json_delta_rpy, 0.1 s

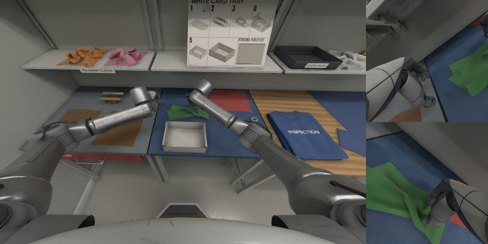R 746 -95 23, -21 0 -98, 98 -3 -21, 16, tips 15 28 134, 17 74 136, 7 47 80, -11 43 72. L 722 178 86, 14 -1 -99, -99 4 -14, 54, tips 13 -16 134, 24 -86 135, 6 -86 135, -12 -86 132. Base. Head 0 50. Camera 134 1 630, 64 0 -77, 0 -100 0

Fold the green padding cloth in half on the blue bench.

{"right": {"grip": 0.15, "thumb": {"thumb_x": 0.9, "thumb_y": 1.3, "thumb_z": -0.1}, "index": {"index_x": 0.5, "index_y": -1.9, "index_z": 0.0}}}
